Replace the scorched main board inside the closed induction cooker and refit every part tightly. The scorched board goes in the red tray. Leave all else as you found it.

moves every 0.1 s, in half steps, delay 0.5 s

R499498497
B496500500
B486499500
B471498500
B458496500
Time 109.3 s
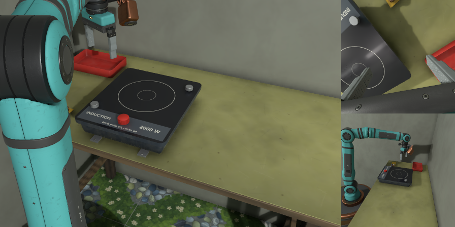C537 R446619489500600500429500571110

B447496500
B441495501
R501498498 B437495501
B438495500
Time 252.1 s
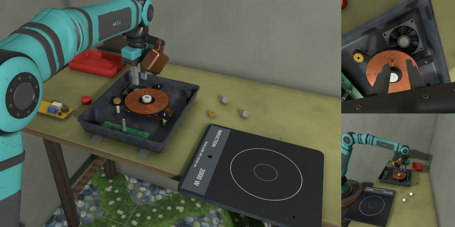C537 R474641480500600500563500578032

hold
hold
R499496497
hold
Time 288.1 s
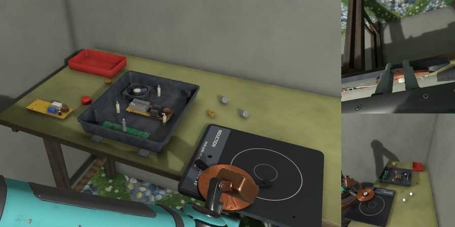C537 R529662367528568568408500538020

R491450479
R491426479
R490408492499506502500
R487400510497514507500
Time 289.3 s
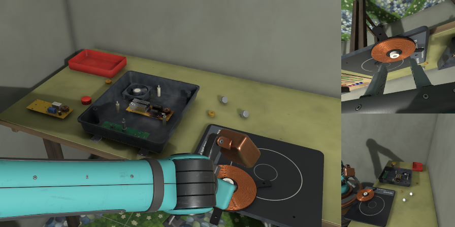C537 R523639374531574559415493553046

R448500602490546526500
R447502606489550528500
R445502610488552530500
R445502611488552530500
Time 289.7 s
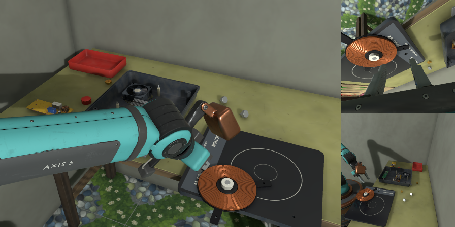C537 R516638390534581549430487570046

R442502613488552530500
R442500613488552530500
R442500613488550530500
R442500613491548529500
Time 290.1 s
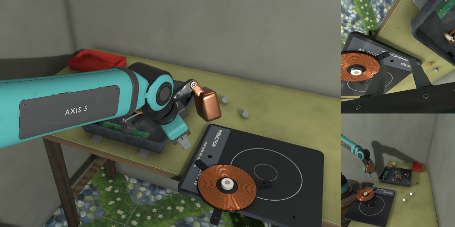C537 R506639411531590531459483590046

R442500613491546527500
R442500613490542524500
R441502614490540524500
R445514610491534522500
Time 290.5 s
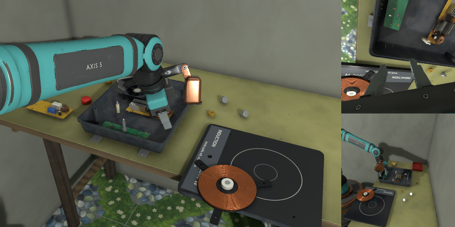C537 R496639432522596515493486599046

R449526600494530519500
R461540575497522514500
R477548547498514510500
R490538520
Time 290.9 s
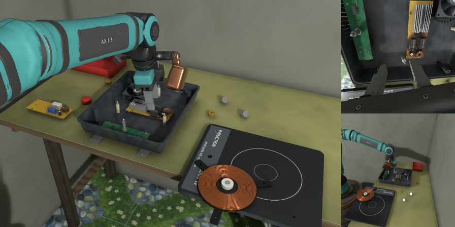C537 R486640453510599504521494597046

R496520505
R499504497500502500500
hold
hold
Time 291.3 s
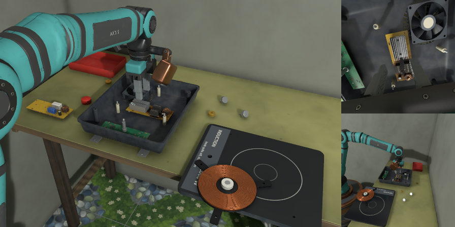C537 R479645467502600500536499593046

R501514498
R501530498502498501500
R501542498
R501538498
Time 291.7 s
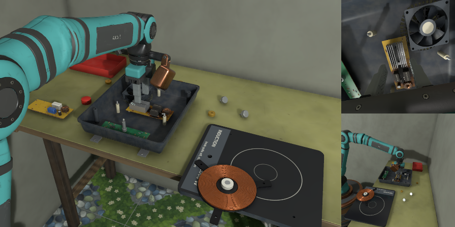C537 R478649469500600500538500593046

R501530496
R500522496
R501510498
hold
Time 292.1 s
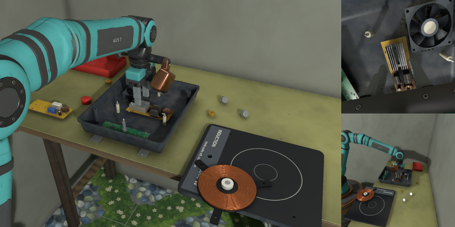C537 R478654469500600500537500593046

hold
hold
R499498497500500500460
R499498497500500500460
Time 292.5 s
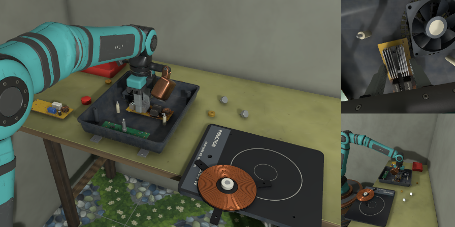C537 R479659469500600500537500593046

R499498497500500500462
hold
R501496498
R501486498
R501474498
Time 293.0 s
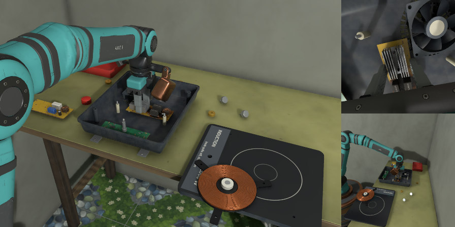C537 R479659469500600500537500593038

R499456497
R499444502
R503434520
R509432547
R516444579
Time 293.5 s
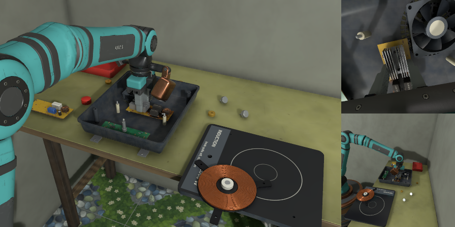C537 R479658469500600500537500593035

R520462605
R523482621
R522492627
R522496627
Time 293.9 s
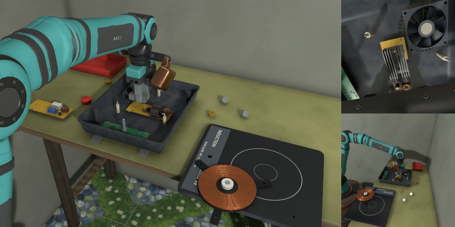C537 R479647472500600500537500593035

R522500627
R523506626
R523518621
R519544604
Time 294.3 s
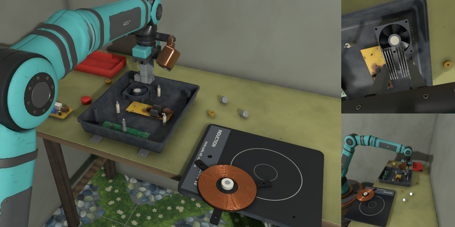C537 R482642490500600500537500593035

R513570581
R507582546
R503576519
R501556503
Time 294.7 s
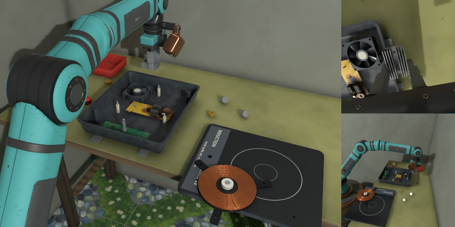C537 R487643513500600500537500593035

R501538498
R501518498
hold
hold
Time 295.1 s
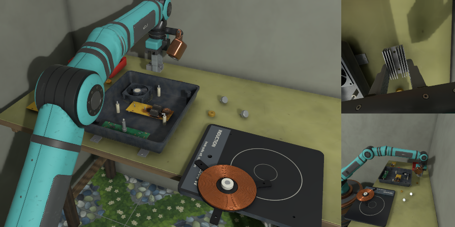C537 R489657527500600500537500593035

R501498498500500500515
hold
hold
hold
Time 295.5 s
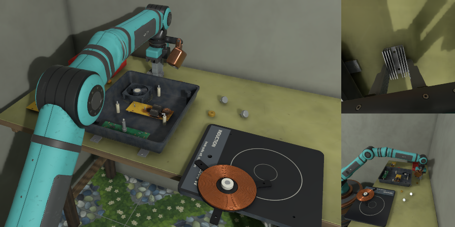C537 R489662527500600500537500593035

R500492496
R499476497
R500456496
R499430491
R496416477
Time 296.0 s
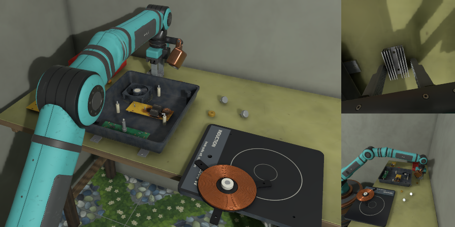C537 R489663527500600500537500593050

R493418448
R489434416500500500516
R484456388
R481476376
